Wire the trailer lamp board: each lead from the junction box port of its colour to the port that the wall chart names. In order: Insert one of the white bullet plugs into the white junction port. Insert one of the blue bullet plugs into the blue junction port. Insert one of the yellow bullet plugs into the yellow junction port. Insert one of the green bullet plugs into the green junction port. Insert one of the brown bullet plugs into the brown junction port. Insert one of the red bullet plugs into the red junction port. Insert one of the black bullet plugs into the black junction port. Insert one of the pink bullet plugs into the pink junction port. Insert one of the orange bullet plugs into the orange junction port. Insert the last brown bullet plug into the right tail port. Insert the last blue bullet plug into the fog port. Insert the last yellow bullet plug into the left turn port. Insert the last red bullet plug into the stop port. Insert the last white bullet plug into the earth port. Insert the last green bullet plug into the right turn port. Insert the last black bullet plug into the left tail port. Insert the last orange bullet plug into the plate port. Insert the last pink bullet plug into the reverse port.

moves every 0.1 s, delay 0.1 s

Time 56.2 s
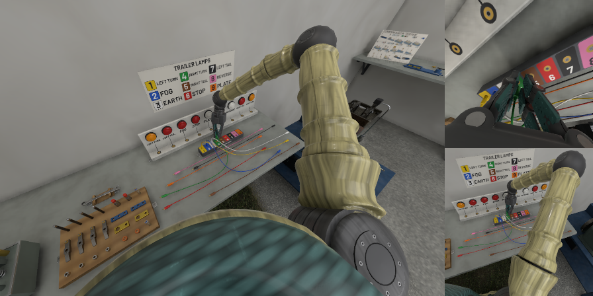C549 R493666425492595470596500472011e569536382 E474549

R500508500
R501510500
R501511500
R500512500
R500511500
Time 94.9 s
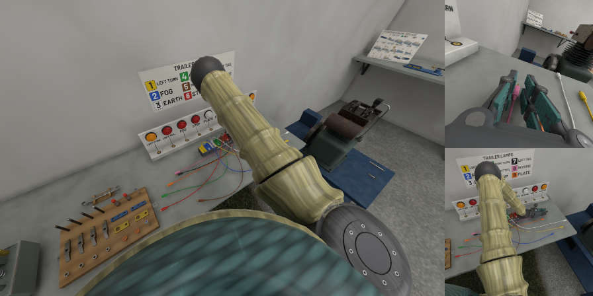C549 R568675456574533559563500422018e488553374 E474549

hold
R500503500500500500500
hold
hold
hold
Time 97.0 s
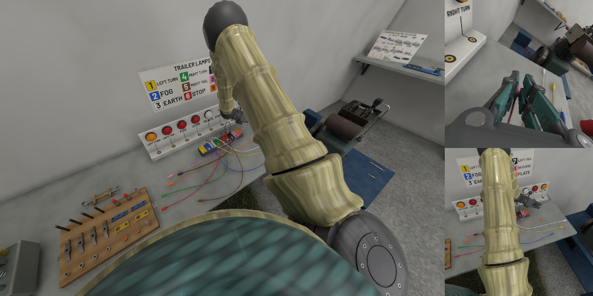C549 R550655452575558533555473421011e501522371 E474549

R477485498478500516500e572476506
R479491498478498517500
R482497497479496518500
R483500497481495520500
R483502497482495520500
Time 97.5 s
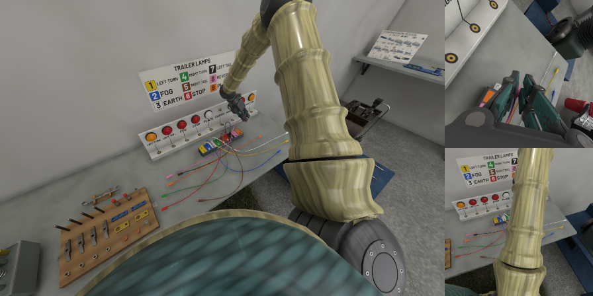C549 R538649450552585505568462437011e537511374 E474549

R484503497483494521500
R485504496484492522500
R486505496485491522500
R487505496486491522500
R486507496488491522500
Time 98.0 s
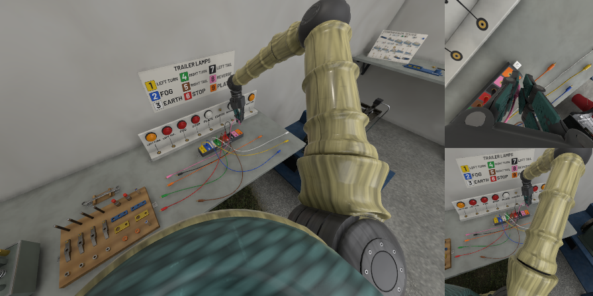C549 R529652449516597482588478459011e566521377 E474549

R486510495490492520500
R487513495493493516500
R489515496496496511500
R490515496497498506500
R492512496e501513503
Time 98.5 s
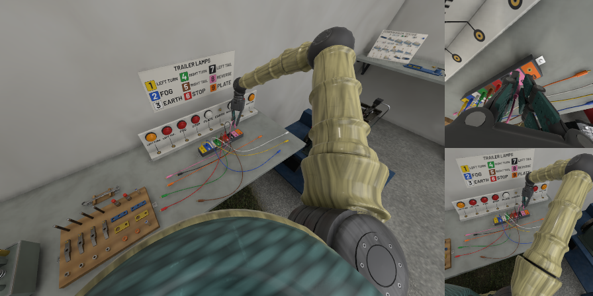C549 R523657447492595470596499472011e581536380 E474549

R496508498
R498504499
R499500499
hold
hold
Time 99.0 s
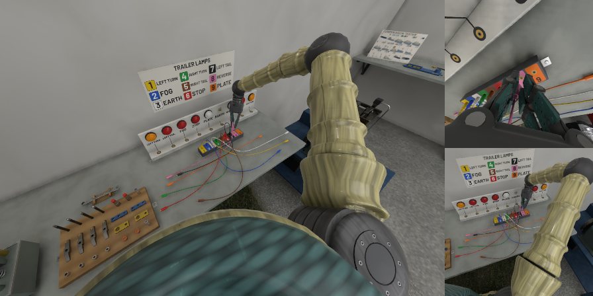C549 R520661446491594468596500473011e580540381 E474549

hold
hold
hold
hold
hold
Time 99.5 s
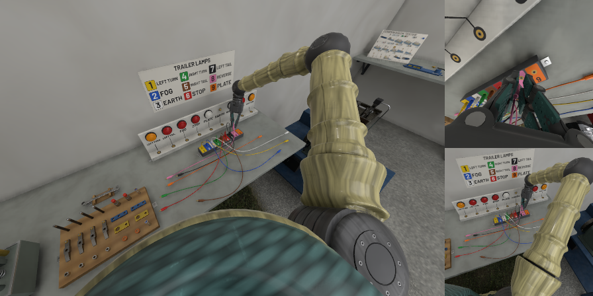C549 R520661446491594468596500473011e581540381 E474549

hold
hold
hold
R503505498
R506510497
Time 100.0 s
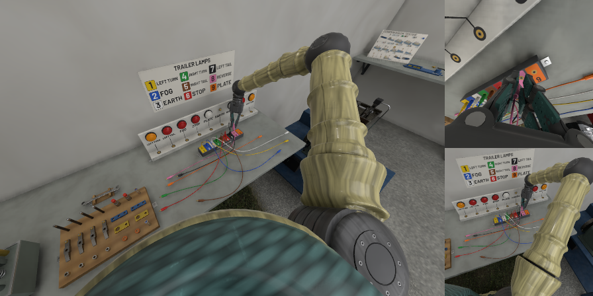C549 R520661446491594468596500473011e581540381 E474549

R505511498
R502509499
R500508499
R499507500
R499508500501500500500
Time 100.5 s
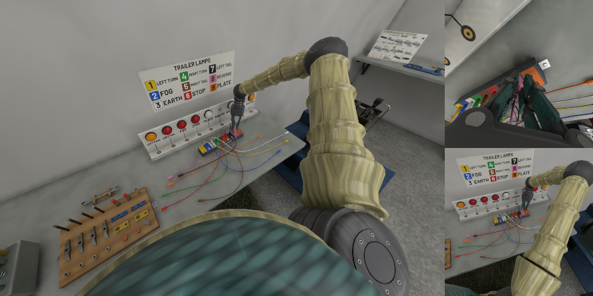C549 R522666445491594468596500473011e581542382 E474549

R499512500
R500516500
R501519500
R500517500
R500508500
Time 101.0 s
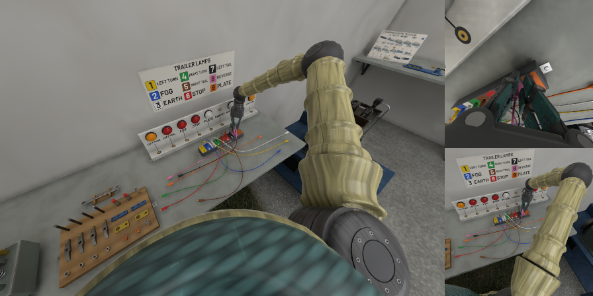C549 R522669446491594468596500472011e580545383 E474549

R500509500
hold
hold
R500505500
R500502500500500501511
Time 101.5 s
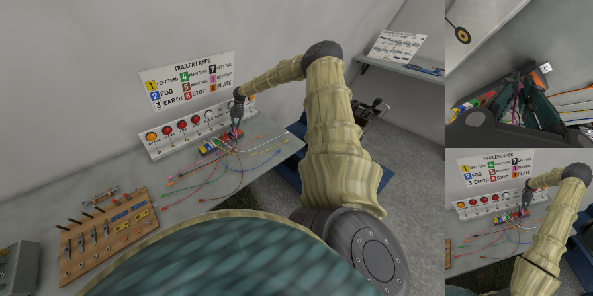C549 R522669446491594468596500473011e580545383 E474549

R500501500
hold
hold
R501500499
R501496499
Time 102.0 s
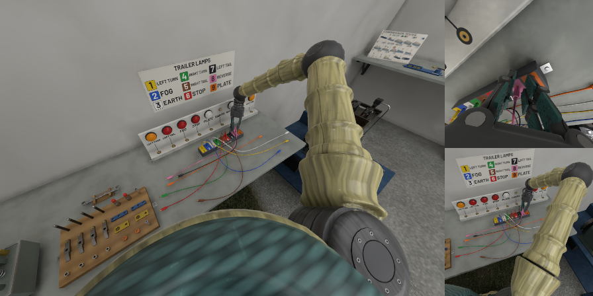C549 R522669446490594468596501473022e580545383 E474549

R500490499
R500480499501501498500
R502473499502502495500
R504469499504504491500
R507470499506506487500
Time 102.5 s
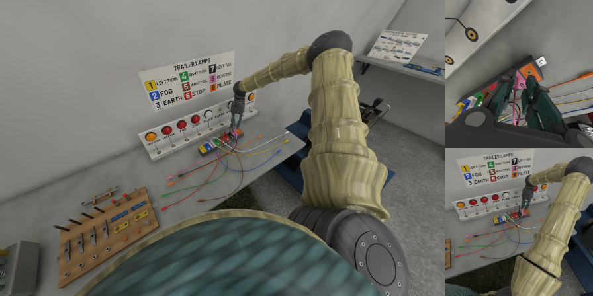C549 R523660445494595471595497470022e581538380 E474549

R510474498509507482500
R512479497511508478500
R512481497513509477500
R513484497515509477540e450462489
R515490495516508477500e445469490
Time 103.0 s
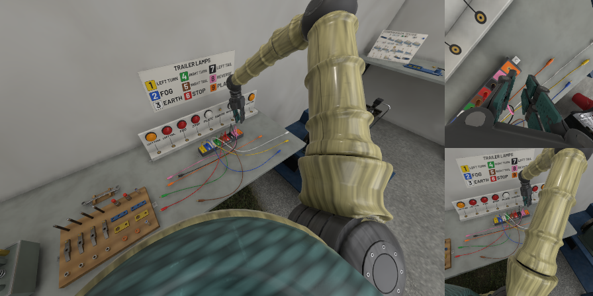C549 R529649444522597486585474455022e566516375 E474549

R517496494516506477500
R518502493517505478500
R520507492518505479500
R524510491519504480500
R527512490521503481500
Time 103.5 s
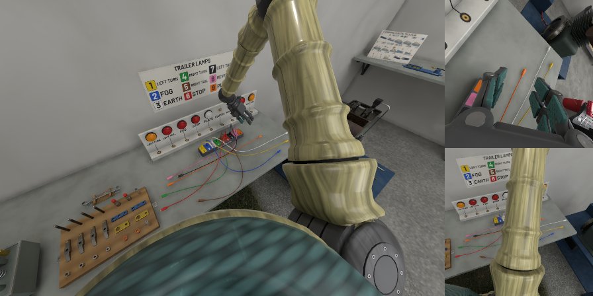C549 R541648441561578512563461432062e533505370 E474549

R529514490522501482500e420523490
R530515490523499484500e422535490
R528518491523497489500e427543490
R525521491522495492500e434550491
R521523493521493495500e448554495
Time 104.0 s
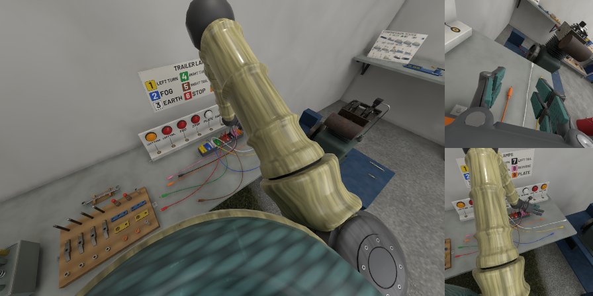C549 R557655437578548539554478419062e493519365 E474549

R516526495519492498500
R511523497515493500500
R506517498510495501500
R503509498505497501500
hold
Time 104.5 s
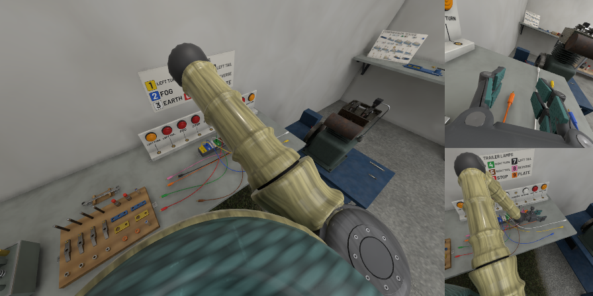C549 R563666435574532559563499422062e476542364 E474549

hold
R499501500
hold
hold
R500503501500502500460
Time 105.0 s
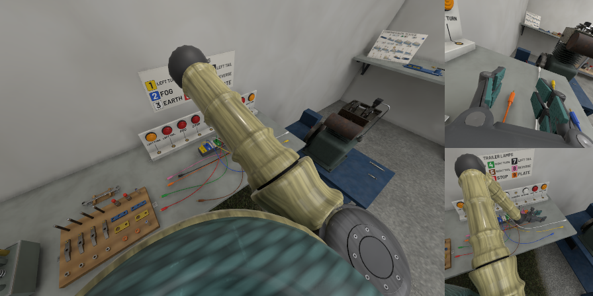C549 R563667435573532560563500423062e476543364 E474549

R500508502500504500460
R500514503500505500460
R500517504500506500478
R501516503500505500500
R500513502500503500500
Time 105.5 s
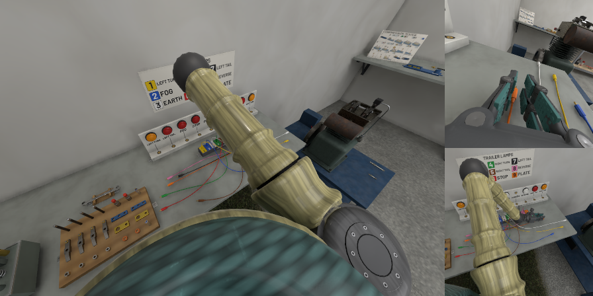C549 R563673437578532553556500417017e477548367 E474549

R500509500
R500505499
hold
hold
hold
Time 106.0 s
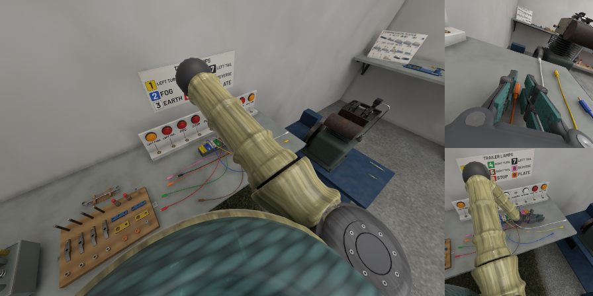C549 R563676437579532552555500417017e478552368 E474549

hold
hold
hold
R500500501
R501500501500500500483
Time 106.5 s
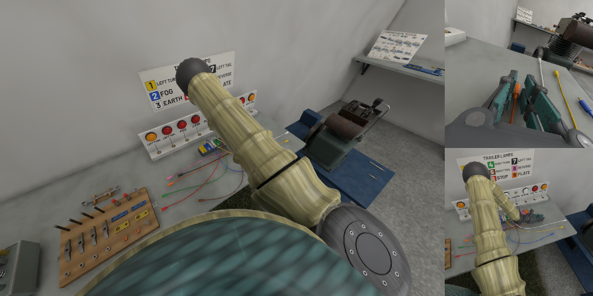C549 R563676437579532552555500417017e478552368 E474549

hold
hold
hold
R500499500
R499496499
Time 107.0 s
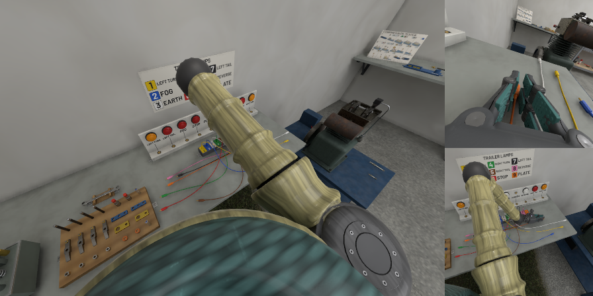C549 R564676437579532552555500417011e478552368 E474549

R498491499499500500500
R493483500496501500500
R488476501493502500500
R482471504487504501500e518456498
R478469507482505503500e534446502
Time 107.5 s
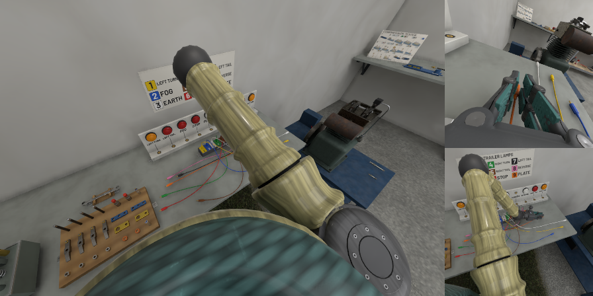C549 R560668437580536548553493416011e478544366 E474549

R477470510478505506500e551443506
R478472511476505508500e565448509
R480474511476503512500
R482478511476501515500
R485483510477499516500
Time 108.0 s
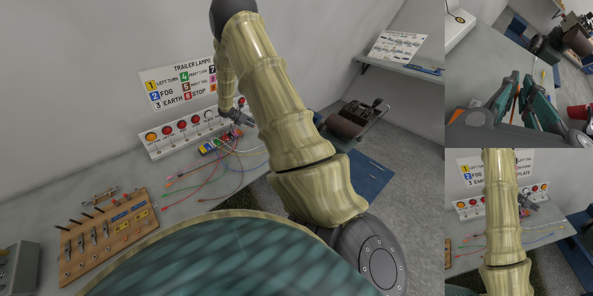C549 R548653442575563521551466421011e506516369 E474549

R487488510479498518500
R487494509480497519500
R488499507481495520500e573509510
R489501507483494522500
R490502506484493523500
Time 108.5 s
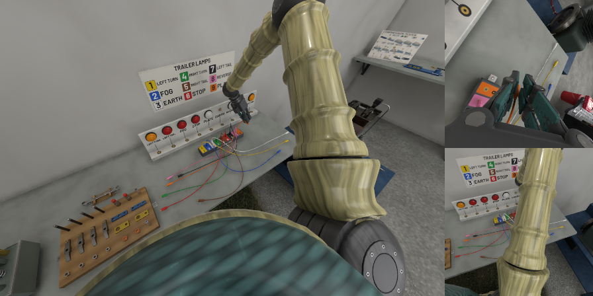C549 R540649446547588495569459441011e545512374 E474549

R490504506486492523500
R490505505487492523500
R490506504488491523500
R490508504490490523500
R490510504492491520500
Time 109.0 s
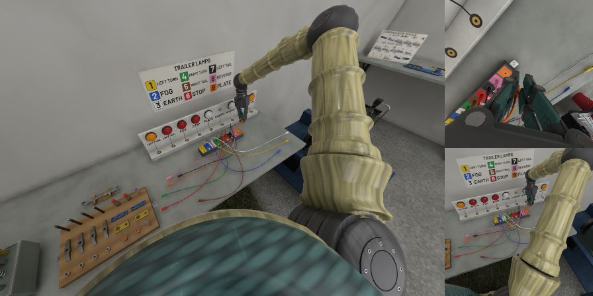C549 R534652450510597476591482462011e574525377 E474549

R490513503494493517500
R490515501496496511500
R491516500498498506500
R493512500
R495508499
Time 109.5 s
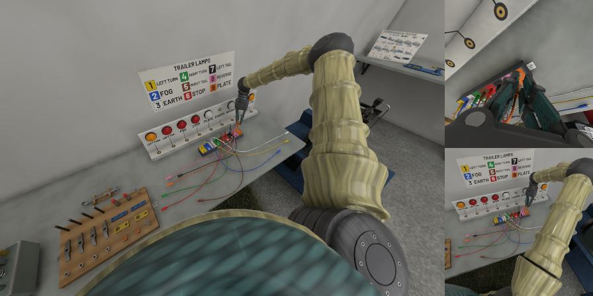C549 R529659451491594468596500472011e583539380 E474549

hold
hold
R500500500
hold
hold
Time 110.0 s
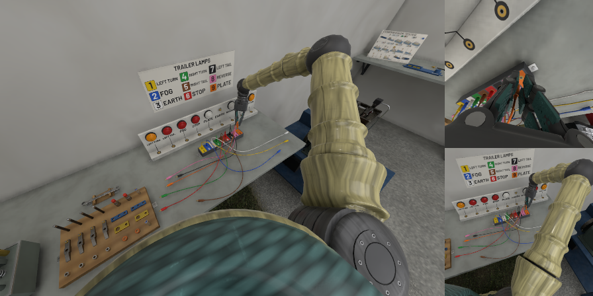C549 R528661451490594469596500472011e582541381 E474549

hold
hold
R503505498
R506510497
R504511498500500501500
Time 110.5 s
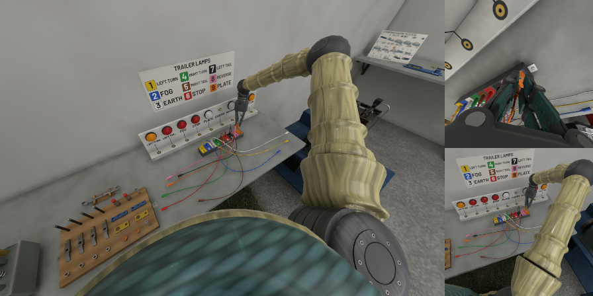C549 R529662451491594468596500472011e582541381 E474549

R501509499
R500508499
R499507500
R499507500
R500510500
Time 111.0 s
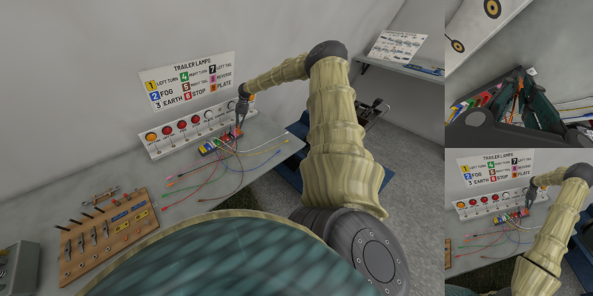C549 R530667451490594468596501472011e582545382 E474549

R500512500
R500513500
R500513500
R500511500
R500512500502500499500
